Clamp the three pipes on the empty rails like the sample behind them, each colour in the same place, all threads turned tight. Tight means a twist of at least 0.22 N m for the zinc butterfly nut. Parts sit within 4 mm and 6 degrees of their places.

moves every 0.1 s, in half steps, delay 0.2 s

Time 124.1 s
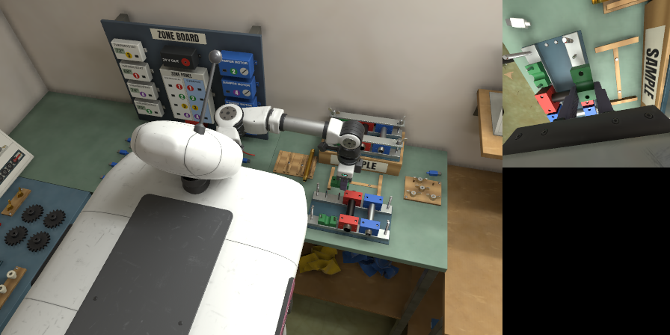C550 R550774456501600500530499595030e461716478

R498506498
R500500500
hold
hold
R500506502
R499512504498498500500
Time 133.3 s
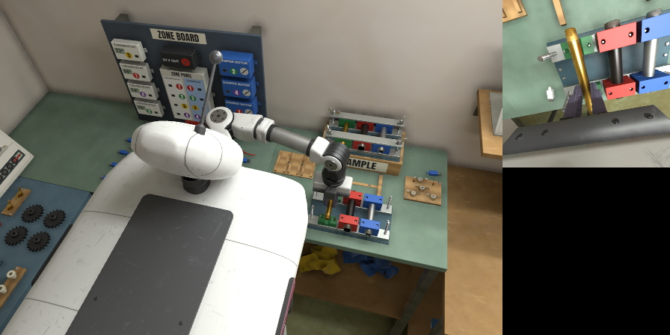C550 R540777440501600500596499471016e457718478

R500520500
R500528500
R500532500
R498530500
R500526500
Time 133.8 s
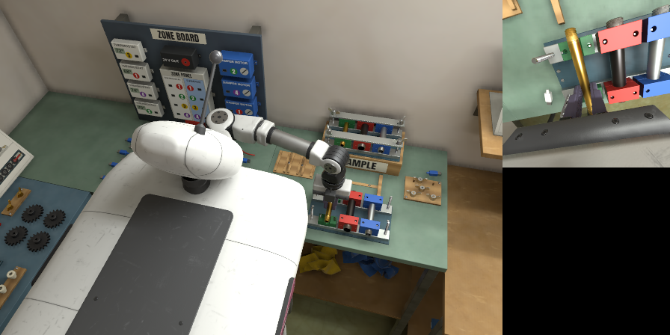C550 R540782440501600500596499471016e457720479

R500518500
R500512500
R500506500
hold
hold
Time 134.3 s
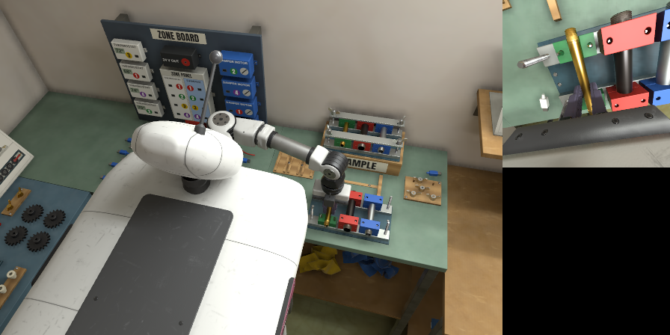C550 R540787440501600500596499471016e457722479

R500502500500500500510
R500502500500500500509
hold
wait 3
R500490502
R498470502500498500500
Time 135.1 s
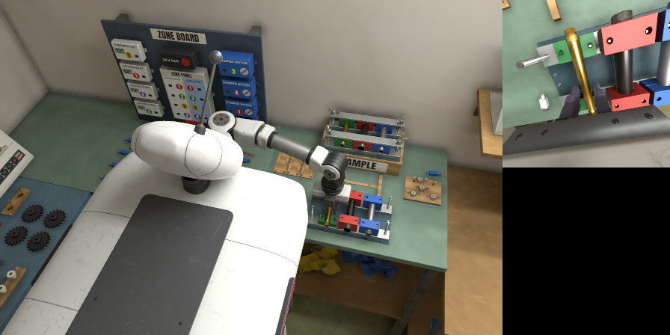C550 R540787440501600500596499471025e457723479

R482456511500484500521
R452454527500462500500
R422464542500442500500
R405480549500428500500
R397494549500422500500
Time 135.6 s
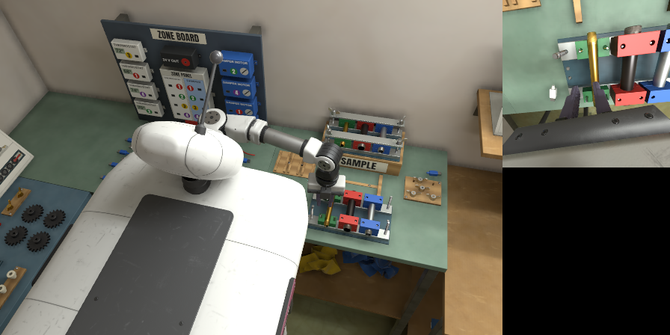C550 R532778445501600500600499494025e445717477

R395504547500420502500
R393506544500420502500e379506442
R392506540500418500500e381506430
R391506538500418500500
R390508531500418502500
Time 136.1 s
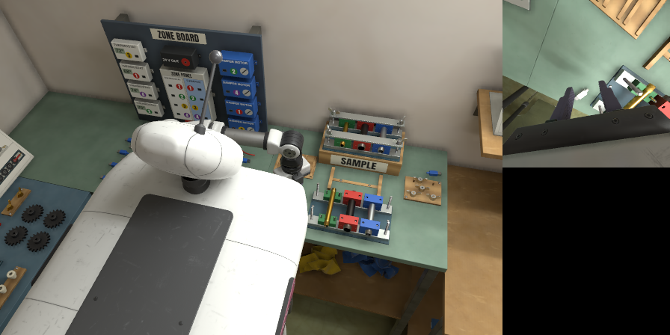C550 R505778458501600500580499560046e413717463

R388508529500418502500
R389506525500418500500
R388506521500418500500
R386506518500418500500
R385506514500420502500
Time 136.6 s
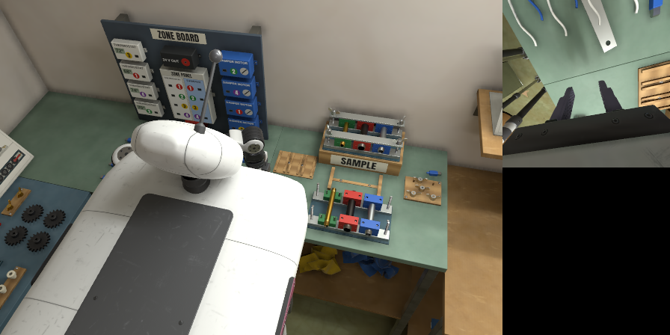C550 R476780465501600500519500598046e389716438

R386506510500420502500
R387506506500420502500
R385506504500418500500
R386506500500420500500e478504396
R385506496500420502500e483508401
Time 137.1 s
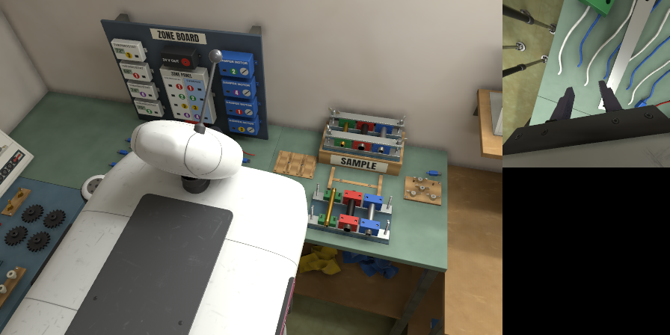C550 R447781468501600500449500586046e377716409

R391508493500424502500e491504413
R402510491500432502500
R422512491500446500500
R446512493500464500500
R470510496500480500500
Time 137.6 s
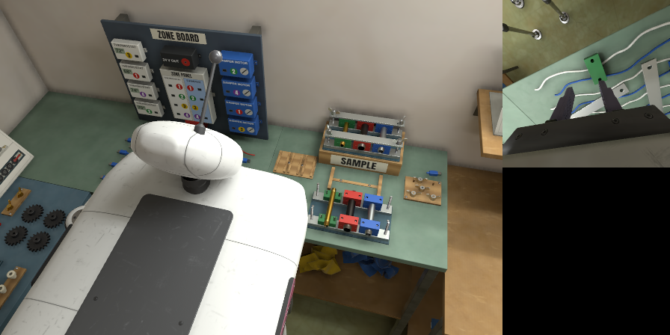C550 R421783466500600500408500539046e375717388

R488506498500492502500
hold
hold
R500510500
R500522500
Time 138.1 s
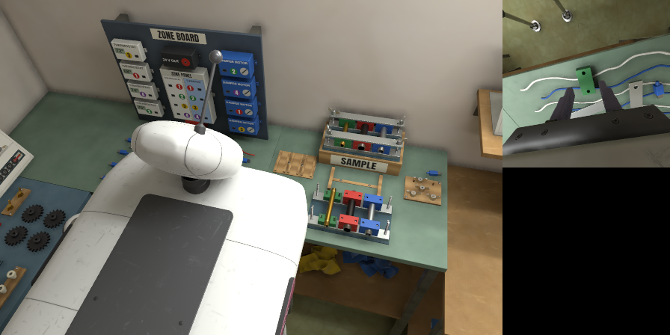C550 R417785466500600500405500531046e375717385

R500532500
R500534500
R500530500
R500522500
R500512500
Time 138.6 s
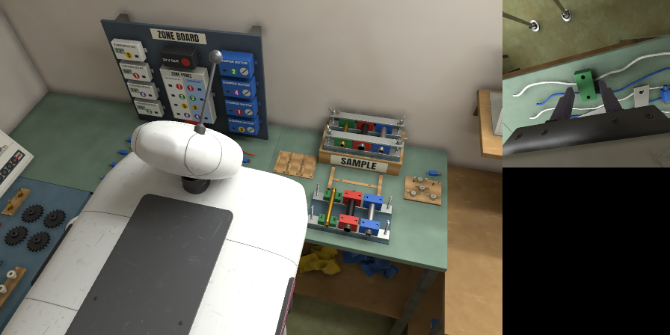C550 R417792466500600500405500531046e374721386

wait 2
R500500500500500500460
R502500500500500500460
R502500500500500500460
R500500500
R500500500500500500465
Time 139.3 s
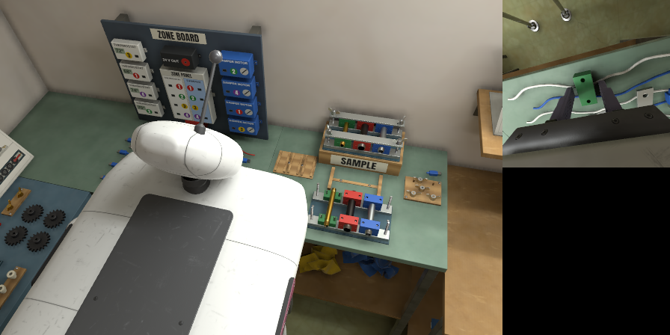C550 R417793466500600500405500531042e374721386

hold
R500496500
R502482500
R510466500500504500500
R538452501500514500500
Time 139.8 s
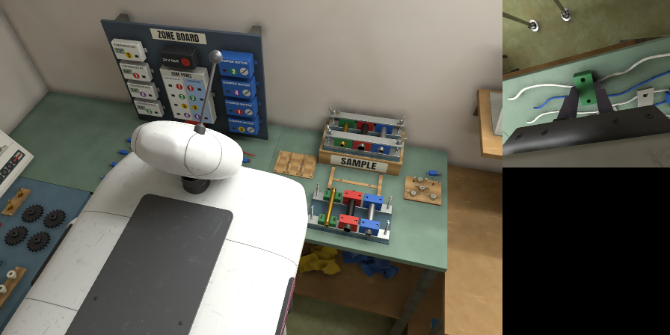C550 R417793466500600500405500531030e374721386

R569448503500524500500
R593456504500532500500
R605468504500536500500
R610476499500538500500
R611480497500538498500e517492591
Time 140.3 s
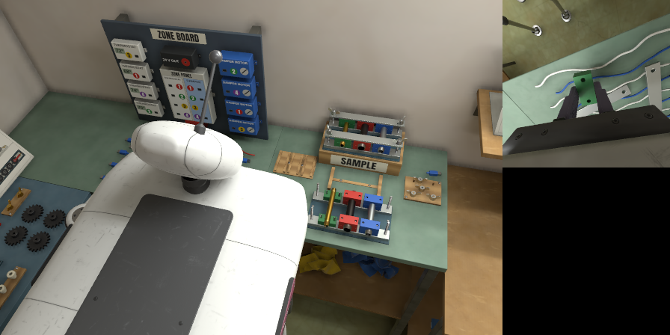C550 R432782466500600500412499547030e375714398

R609480493498538498500e520496594
R608480489498538498500
R607480486500538500500
R607482484500538500500
R608482480500538498500
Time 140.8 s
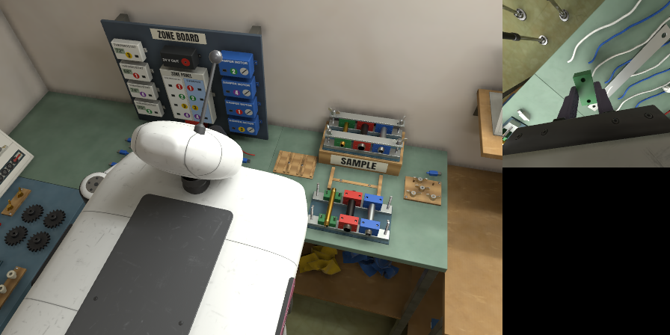C550 R463776464500600500435500576030e382711422

R607482476500538498500
R603480471500538498500
R604480469500540500500
R602480467500540500500
R603480465498538500500
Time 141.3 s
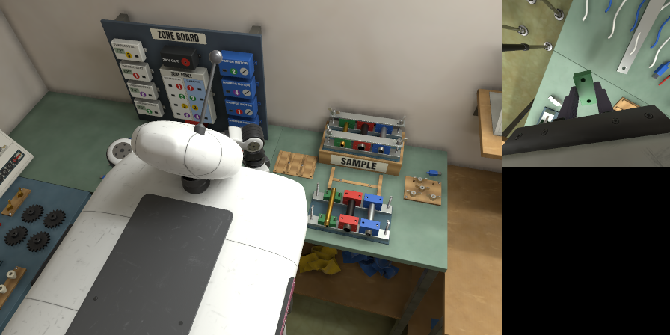C550 R487771458500600500461500592030e399706448

R600482460498538498500
R600482457500538498500
R599482452500538498500
R599484450500538500500e622492555
R596494448500538500500
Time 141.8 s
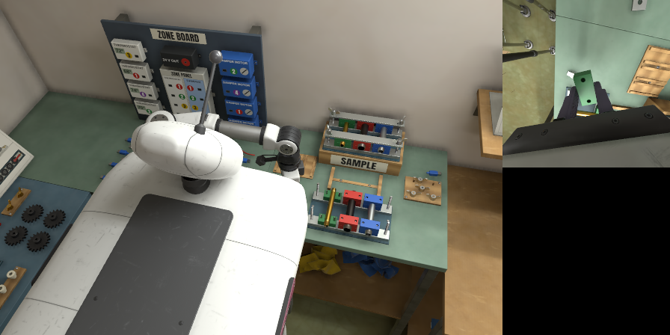C550 R513767447500600500495500600030e427701467

R592508447500536500500
R576530454498530498500
R554548464498522498500
R528548481500512498500
R512536492
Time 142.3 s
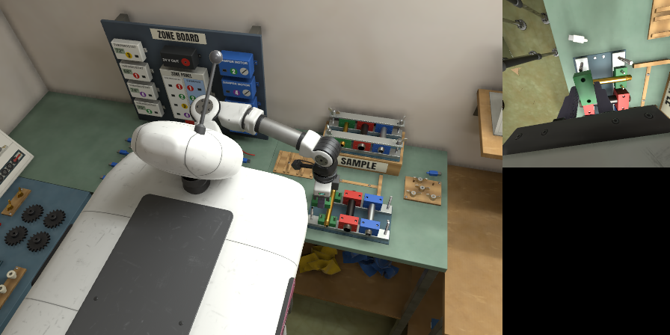C550 R536771434500600500527500596030e455703475

R502520498500502500500
R500508500
hold
hold
R500506500
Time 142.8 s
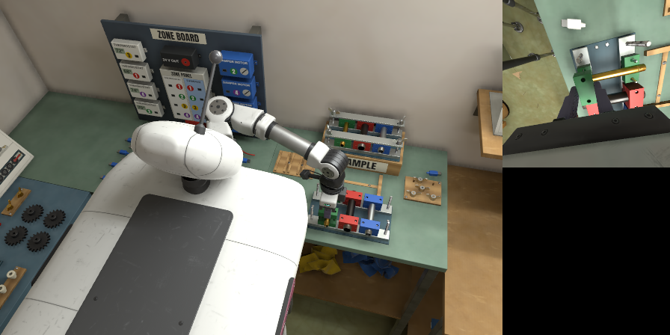C550 R538776433500600500529500596030e458705476

R502512500
R502516500
R502516500
R500518500
R500518500
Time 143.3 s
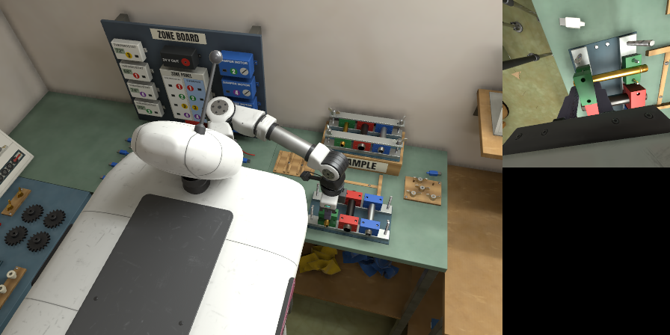C550 R538778433500600500529500596030e459706476

R500516500
R500512500
R500512500
R500512500
hold
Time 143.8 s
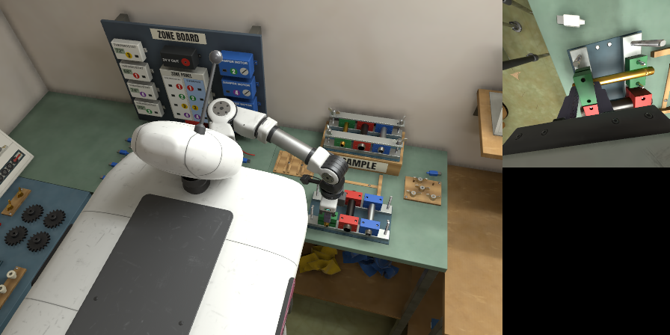C550 R538782433500600500529500596030e460708477

hold
hold
R500502500500500500510
R500502500500500500508
hold
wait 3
